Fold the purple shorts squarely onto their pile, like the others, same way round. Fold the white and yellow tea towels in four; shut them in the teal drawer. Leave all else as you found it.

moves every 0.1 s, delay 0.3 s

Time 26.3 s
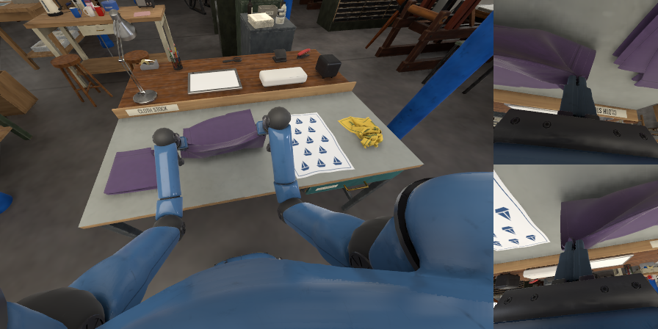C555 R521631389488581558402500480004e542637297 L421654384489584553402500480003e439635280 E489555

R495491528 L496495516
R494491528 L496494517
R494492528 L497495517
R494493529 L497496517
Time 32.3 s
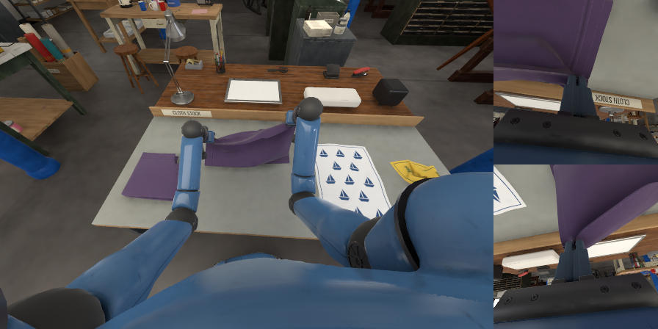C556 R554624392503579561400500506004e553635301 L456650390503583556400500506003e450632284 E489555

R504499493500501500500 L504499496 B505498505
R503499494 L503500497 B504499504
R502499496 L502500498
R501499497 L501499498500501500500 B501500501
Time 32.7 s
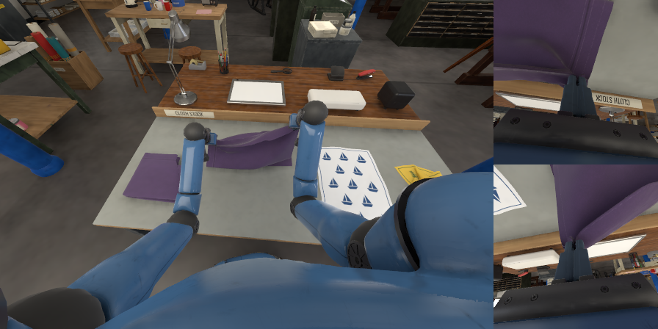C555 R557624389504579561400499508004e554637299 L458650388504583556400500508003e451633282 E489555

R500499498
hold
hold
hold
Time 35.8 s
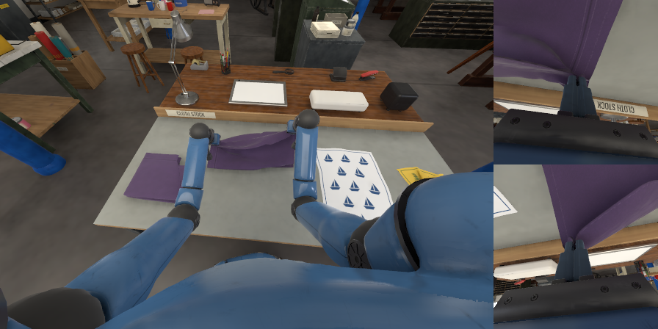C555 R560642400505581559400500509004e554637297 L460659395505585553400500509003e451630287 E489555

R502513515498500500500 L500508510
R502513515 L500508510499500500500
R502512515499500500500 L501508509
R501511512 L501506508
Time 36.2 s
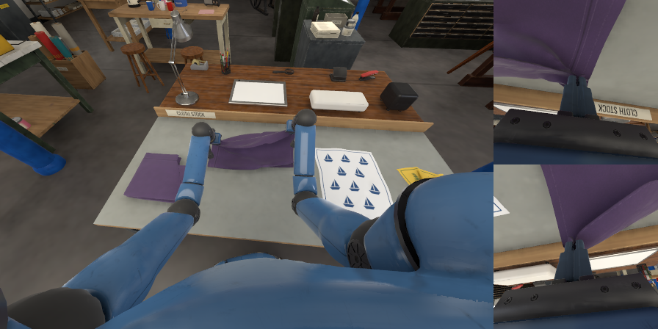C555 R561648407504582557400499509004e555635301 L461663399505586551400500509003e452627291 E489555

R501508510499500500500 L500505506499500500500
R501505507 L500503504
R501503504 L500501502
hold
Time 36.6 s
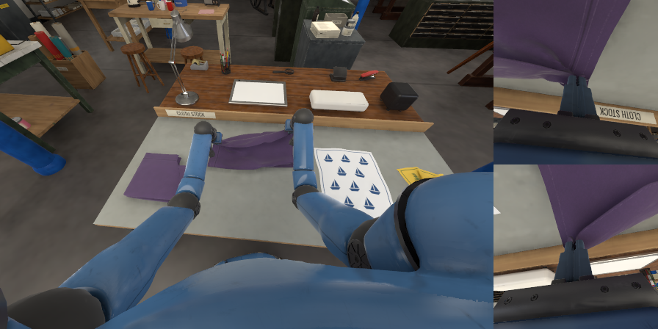C556 R562654413504583555400500509004e555632305 L461666403505586550400500509003e452623294 E489555

hold
hold
L500500500
hold
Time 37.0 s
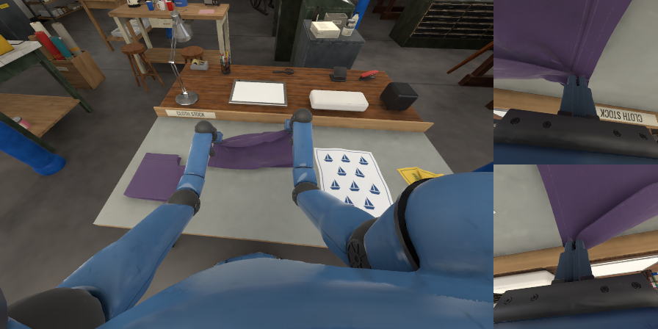C555 R562656415504584554400500509004e555631307 L461667405505587550400500509003e452622296 E489555

R500499500 L500499500
Re500504502 Le500505500
Re500508503 Le500509500
Re500510504 Le500511501
R500498500e500510504 L500498500e500512502
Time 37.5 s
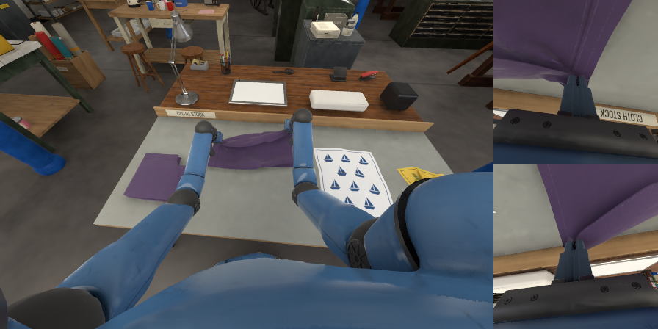C555 R562656415504584554400500509004e555631307 L461667405505587550400500509003e452622296 E489555

Re500512505 Le500514502
Re500513506 L500498500e500515503
Re500514507 Le500516503
Re500514507 Le500516503
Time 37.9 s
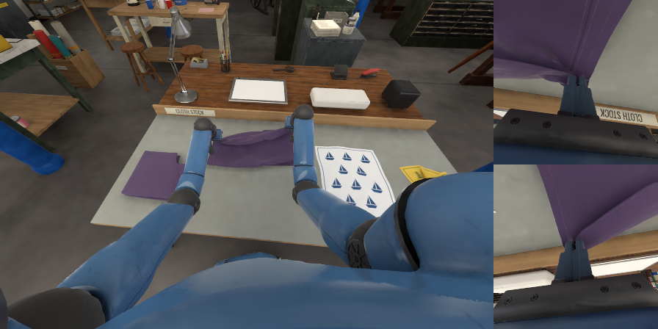C555 R562652415504584554400500509004e556630309 L461663405505587550400500509003e452622296 E489555

Re500514507 Le500516504
Re500513508 Le500516504
Re500513508 Le500515504
Re500513508 L500499500e500515504
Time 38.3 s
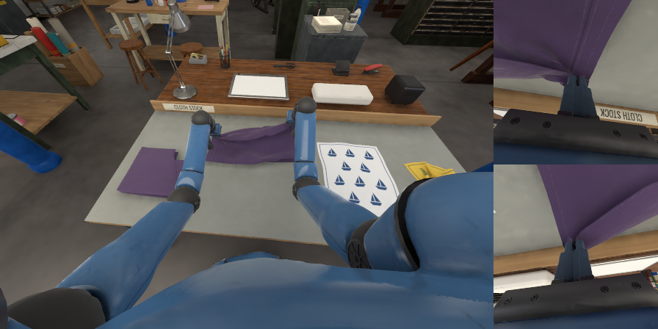C555 R562642415504584554400500509004e556627311 L461653405505587550400500509003e452620298 E489555

Re500512507 Le500514504
Re500510507 Le500512504
Re500509506 Le500510504
Re500507505 L500500500e500509503
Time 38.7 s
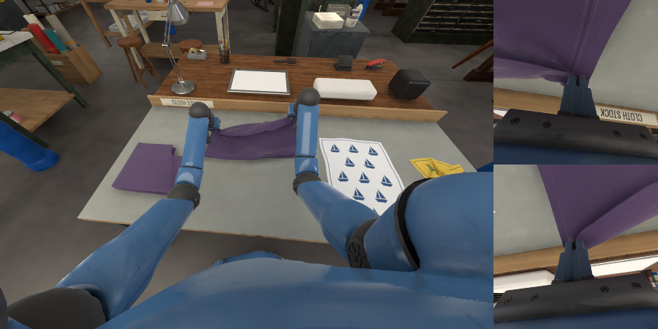C555 R562633415504584554400500509004e556624315 L461644405505587550400500509003e452618300 E489555

R500500499e500506503 Le500507502
Re500504502
R500500500 L500500499
hold
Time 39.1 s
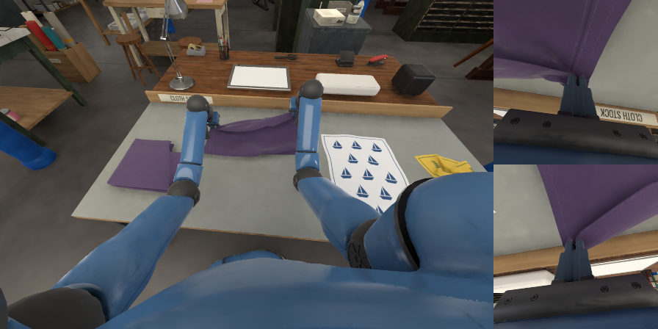C555 R562626415504584554400500509004e556622317 L461638405505587550400500509003e452616301 E489555

hold
hold
hold
R500501500 L500501501
R500502502
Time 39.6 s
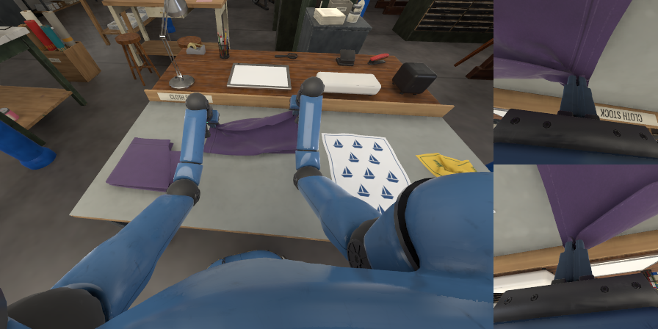C555 R562625415504584554400500509004e556621318 L461636405505587550400500509003e452615302 E489555

R501505504499501500500 L500502502
R501507506498501500500 L500503504499500500500
R501510509498500500500 L499505506498500501500
R501513511497500500500 L499507506498500501500
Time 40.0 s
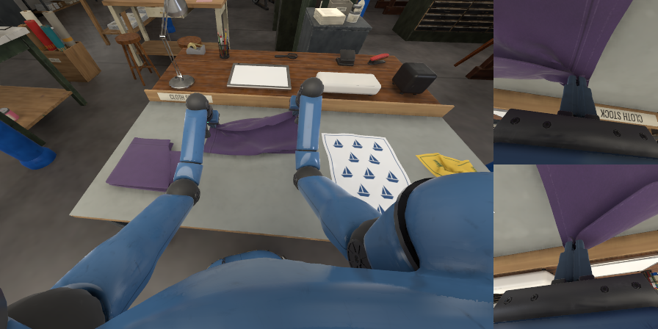C555 R562626416505584554400500509004e556621318 L461637405505587550400500509003e452615302 E489555

R502514512497500500500 L500508506498500500500
R502514512498500500500 L500507507
R502515511498500500500 L500508506498500500500
R501515511497500500500 L500509506498500501500
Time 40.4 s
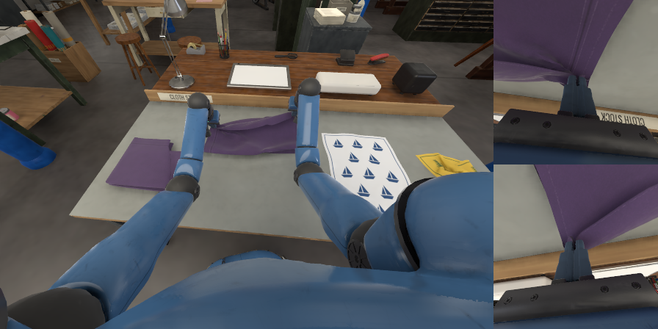C555 R562631420505586550400500509004e556619320 L461640408504588547400500509003e453612304 E489555

R501515511497500500500 L500508507498500501500
R502515512497500500500 L501509506498500500500
R502516511497500500500 L501509506498500500500
R501515511497500501500 L500510505498500500500
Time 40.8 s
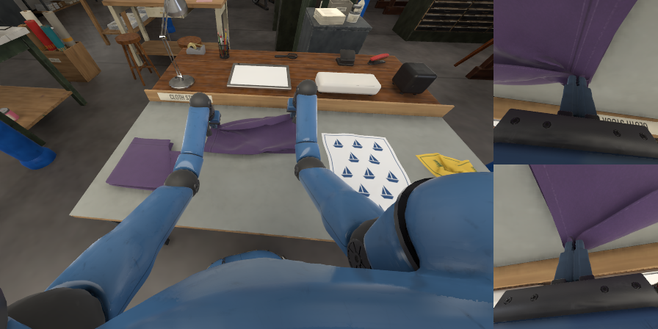C555 R563638426505589546400500509004e556615323 L461644411504589544400500509003e453609306 E489555

R501516511497500501500 L500509505497500501500
R502516511497500500500 L500510505497500501500
R502514510497500500500 L501508505498500500500
R501511507498501500500 L500507503498500500500
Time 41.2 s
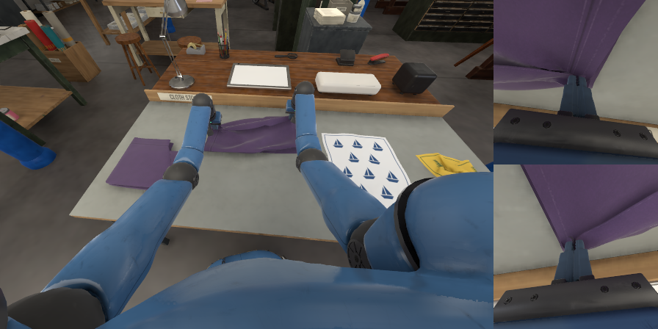C555 R564644430504591542400500509004e557609328 L461647413504591542400500509003e453604310 E489555

R501507504 L500504501
R501504502499500500500 L500502501
L500501500
hold
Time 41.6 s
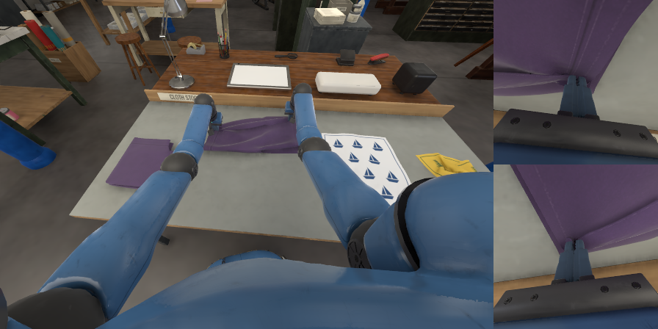C555 R564651435504593538400500510004e557600332 L461652415503593538400500509003e453596313 E489555

hold
hold
hold
hold
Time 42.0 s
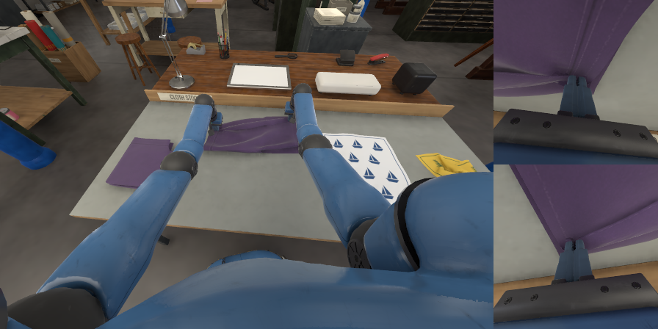C555 R564652435503593537400500509004e558598334 L461652416503592538400500509003e453595314 E489555

hold
R500501501500500500510 L500501500499500500510
R500501501500500500504 L500501500499500500505
R501500500500500499509 L499500500500500500510
R501500500 L499501500
R500500501500500500516 L500501500500500500507
R500500501 L500500501
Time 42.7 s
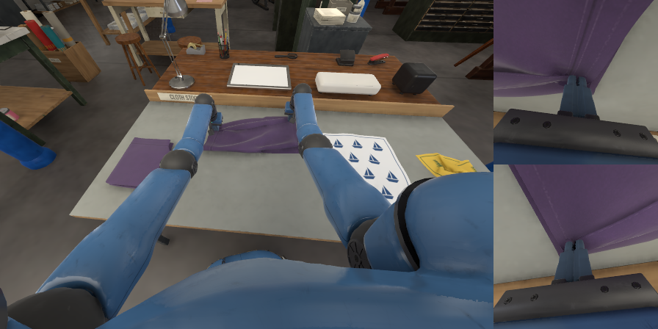C555 R564652435503593537400500509004e558598334 L461652416503593537400500509003e453594314 E489555

R500500501500500500507 L500500501500500500507
hold
R501499501501500500505 L500500501500500500505
R501499502 L500499502
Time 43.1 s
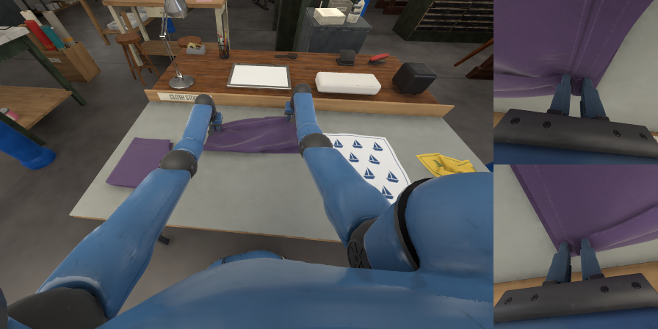C555 R565652436504593537400500509020e558597334 L461652416503593537400500509020e453594314 E489555

R501498504501500500504 L499497504500500500504
R501496506 L499496506
R502495506502500500504 L500494507501500500504
R502493506 L500493507
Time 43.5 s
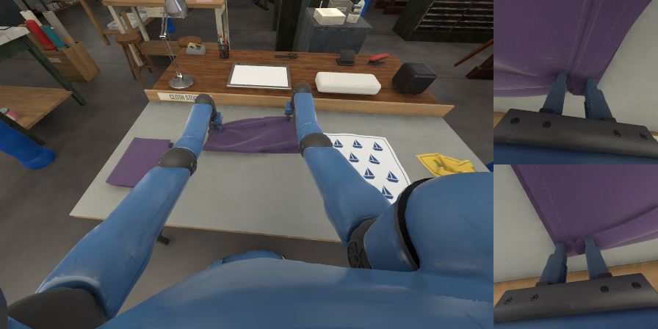C555 R565652436504593538400500509031e558597334 L461652416503593537400500509032e453592315 E489555

R501492504502500500500 L500492505501500500500e500487503
R501489503 L500489503e500505498
R501489501501500499503 L500489501501500500503e500511497
R501485501 L500485502502500500500e500509498
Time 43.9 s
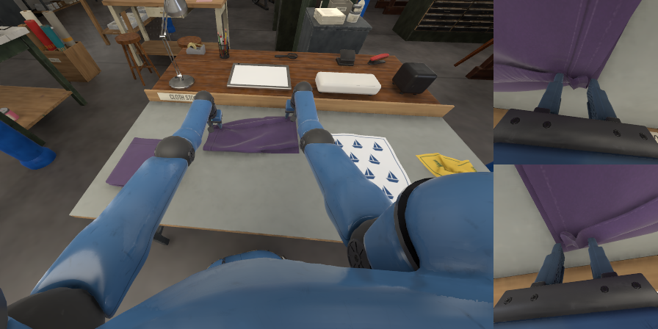C555 R565650439504592540400500509039e558593336 L461650419503593538400500509040e453582318 E489555

R501484500501500500500 L500485501e500507498
R501482500502500500500 L500482501501500500500e500505499
R501483500502500500503 L500482501501500500503
R501485500 L500485501501500500500
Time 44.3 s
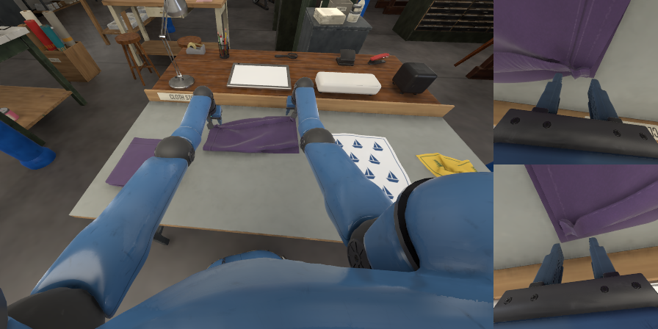C556 R566645440505591541400501509042e558593336 L461645420503592540400500509043e453585317 E489555

R501488499 L500489500
R500491500 L500492500
R500496500 L500495500
hold
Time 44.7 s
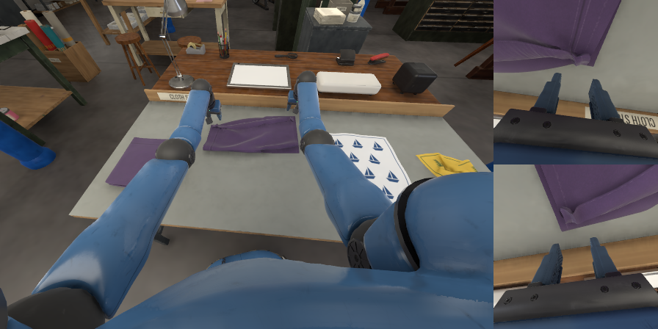C555 R566637440504590543400500509045e558594335 L461637421503591541400500509046e453586317 E489555

hold
hold
R500500497500500500503 L502500498
R501500493499500500507 L504500497501500500497
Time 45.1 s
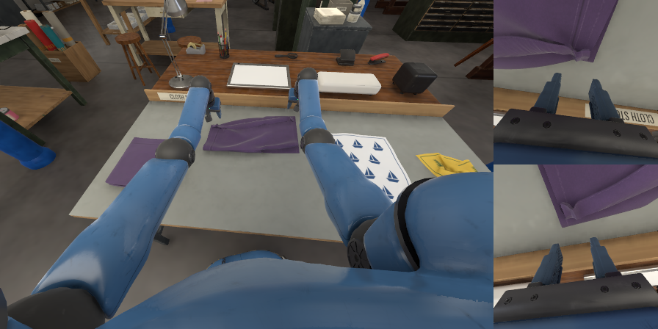C555 R566635440504590543400500509045e558594335 L461635421503591541400500509046e453586317 E489555

R503502488498501500500 L507501496501501500500
R504502483497502501509 L510500494500502500500
R505504477496502501500 L513501491499503500500
R506505472495503501508 L515501490500503500493
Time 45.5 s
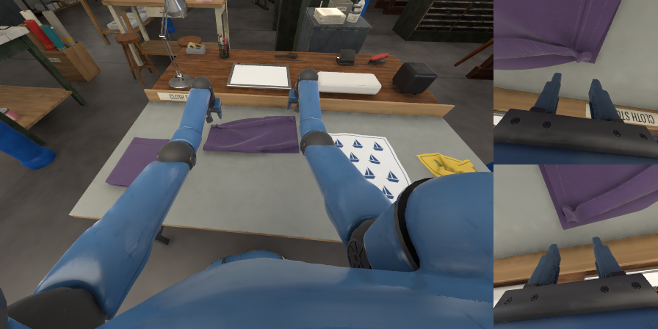C555 R567635438505590542400501509052e559595335 L462635420503591542400500509046e454588317 E489555

R506505470494503501500 L516502489500503500500
R506505471494503501509 L517501489500503500497
R506505471494503501500 L517501490500503500500
R506505470494503501508 L516502490500503500497
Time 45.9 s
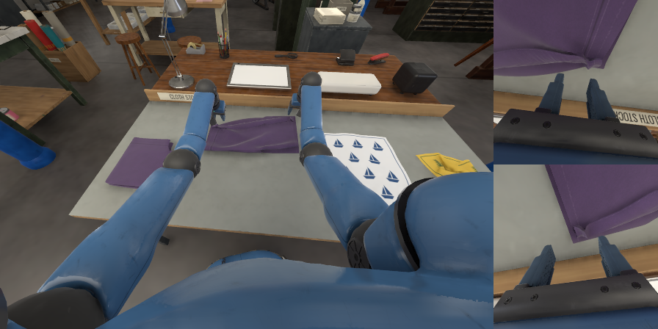C555 R569637427505593536401500514069e559604330 L468636417505591541401500513038e456594314 E489555

R507505470494503501500 L516501490500503499500
R507505471495503501506 L516501489499503499500
R505504476495502501500 L514501491500502500500
R503503481496502500500 L511501493500502500500
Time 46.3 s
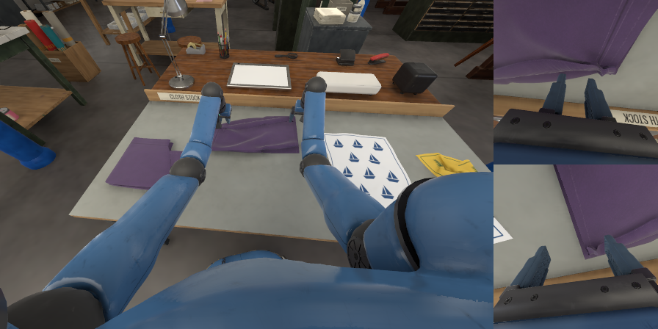C555 R571639416505596529402500517086e561612325 L474636413507591541402499518032e459599311 E489555

R502502487497501500500 L507501495
R502501492 L504500498500501500497
R501500496 L502500499500500500497
hold
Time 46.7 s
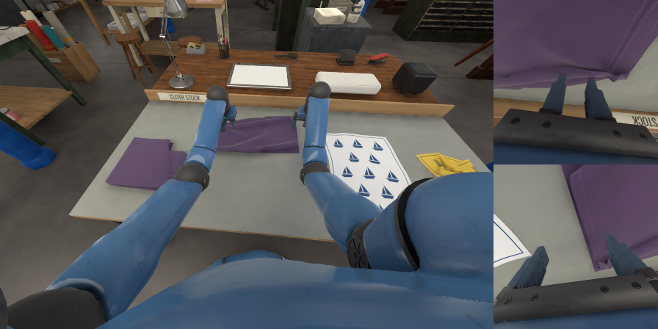C555 R574641404505597522402500521092e561618320 L481637409509591540402500521032e461603309 E489555

hold
L500500500500500500497
hold
L500499500
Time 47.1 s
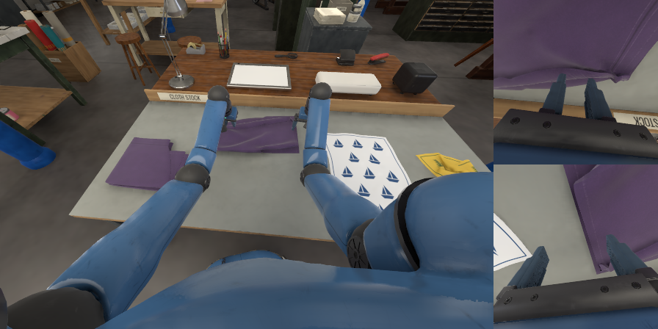C555 R574642403504598521402500521092e562619319 L482637408509591540402500522029e462604308 E489555

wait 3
B502499505
B506496519
B512493535
B515492543
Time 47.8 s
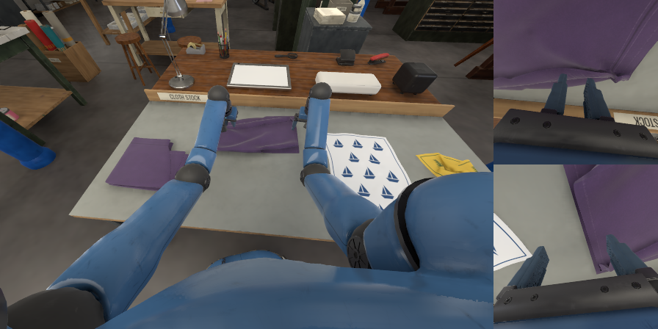C555 R574642403505598521402500521092e562619319 L482637408509591540402500522029e462603308 E489555

B514493538
B508495523
R501498498500501500500
hold
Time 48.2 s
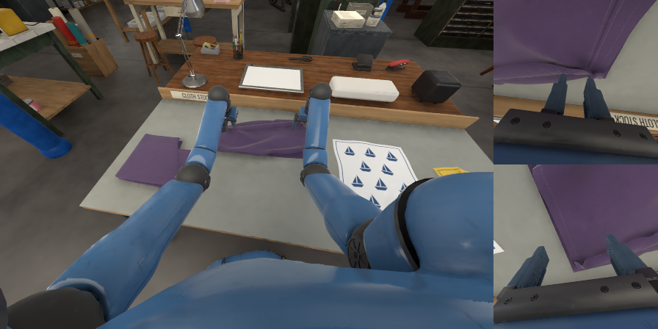C555 R574641403504598521402500521092e560619322 L482637409509591541402500521029e460604309 E489555

hold
hold
hold
hold
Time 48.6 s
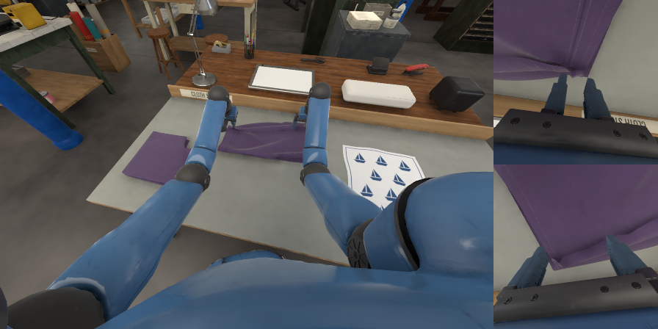C556 R574642403505598520402500522092e562619318 L482638408509591540402501522029e462603308 E489555

hold
hold
hold
hold
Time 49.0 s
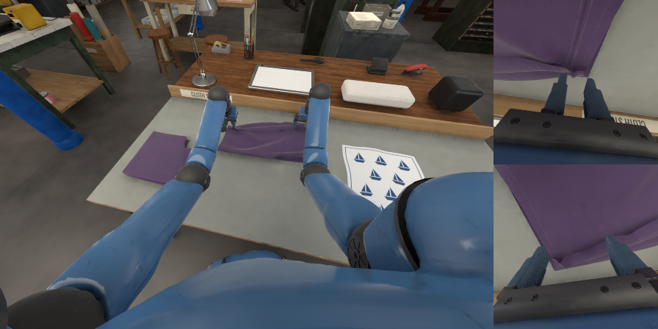C556 R574642403505598521402500522092e562619319 L482638408509591540402500522029e462603308 E489555

R499501500
R499503500499500500500
R499506499498500500500
R499507499498500501500
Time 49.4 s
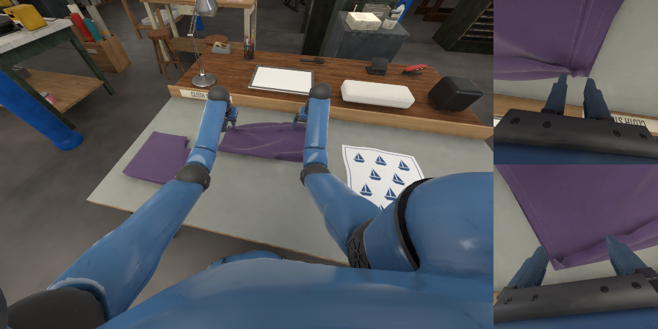C555 R574642403505598521402500522092e562619319 L482637408509591540402500522029e462603309 E489555

R499510500497500501500
R499512500497500501500
R499512500496500501500
R499511500496500500500
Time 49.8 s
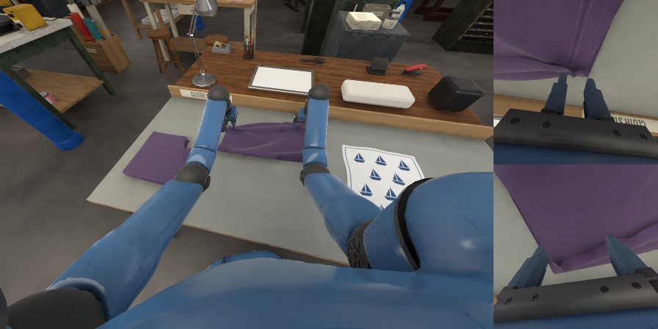C555 R574644403505598519402500522092e562619319 L482637408509591540402500522029e462603308 E489555

R499509502497500500500
R500509503497500501500
R500508506496500501500
R500507508497500501500
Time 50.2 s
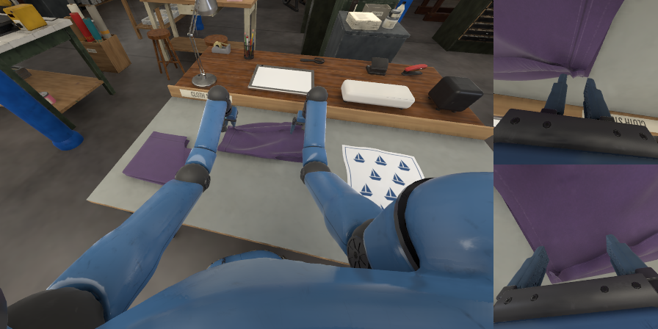C555 R573649403503599513402500522092e562617320 L482637408509591540402500522029e462603308 E489555

R501503510
R502500511
R502499512501500500500
R502499512502500499500
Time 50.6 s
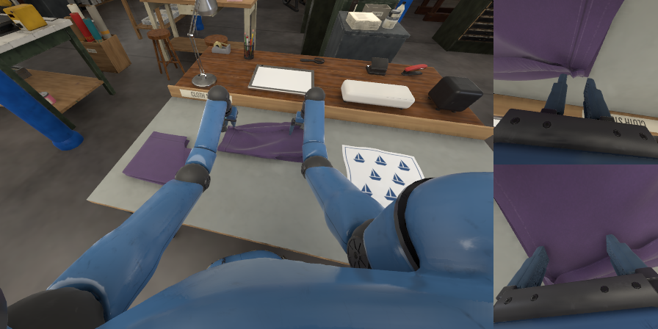C555 R573653406502600508402500522092e562613324 L482637408509591540402500522029e462603308 E489555

R503499512502500499500
R503499513502500500500
R504500513502500500500
R504499512502500499500
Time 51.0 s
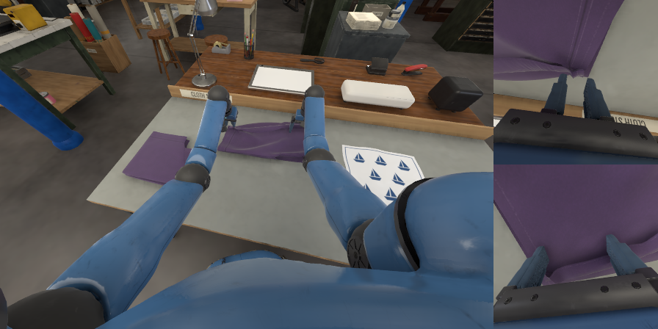C555 R574654411502600508402500522092e563608328 L482637408509591540402500522029e462603308 E489555

R503499511503500499500
R502499511504500499500
R502499511504500499500
R503499511504500499500
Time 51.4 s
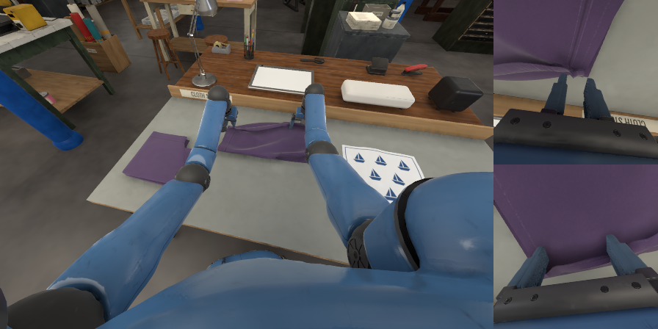C555 R576653417503599511402500522093e563602331 L482637408509591540402500522029e462603308 E489555

R503499511504500499500
R503499511505500499500
R502499511505500499500
R502499510505500499500
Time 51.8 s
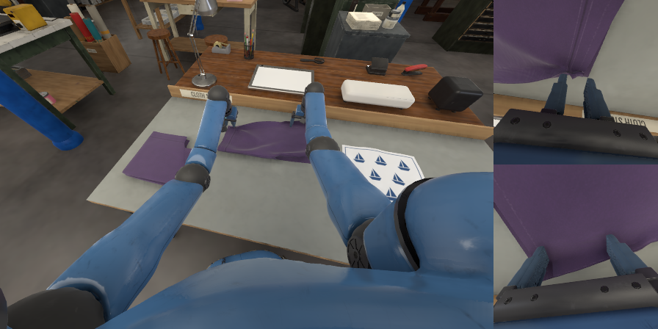C555 R577653422504599517402500522093e564599333 L482637408509591540402500522029e462603308 E489555

R502498510505500499500
R502499510504500499500
R503499510504500499500
R503500511505500499500
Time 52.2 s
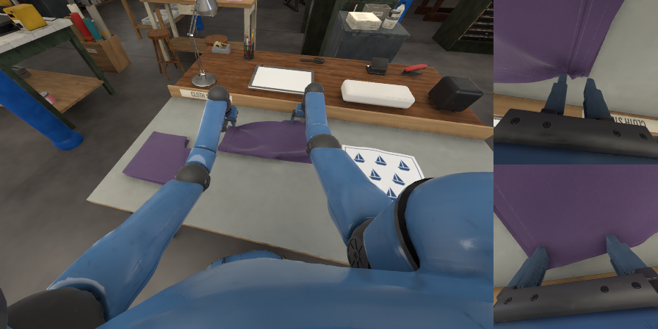C555 R578653426506597524402500522092e564597333 L482637408509591540402500522029e462603308 E489555

R503499511505500499500
R502499511504500499500
R502499510504500499500
R502499509505500499500
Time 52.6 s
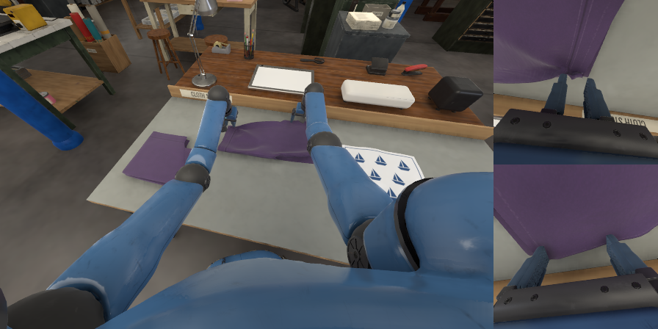C555 R579653431507595530402500522092e564595334 L482637408509591540402500522029e462603308 E489555

R502499508505500499500
R501498505504500499500
R500496503503500500500
R499494501502500500500
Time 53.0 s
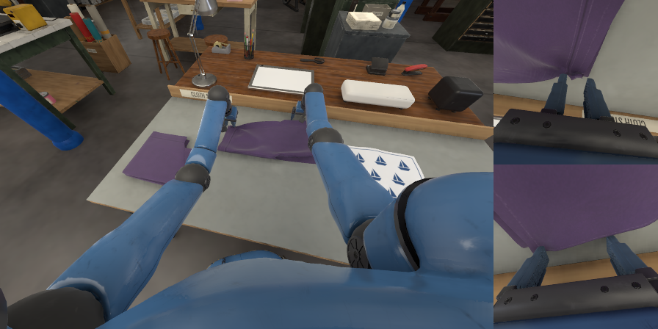C555 R580653436509593536402500522092e564593335 L482637408509591540402500522029e462603308 E489555

R500490501502500499500
R499487501
R499487500501500500500
R499489500501500500500
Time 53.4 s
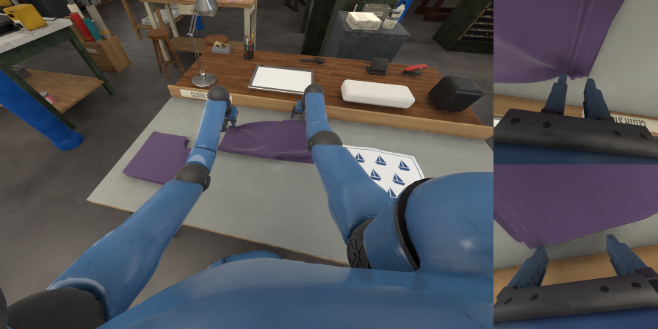C555 R580651437509591541402500522092e564595334 L482637408509591540402500522029e462603308 E489555

R499492500
R499495500
hold
hold
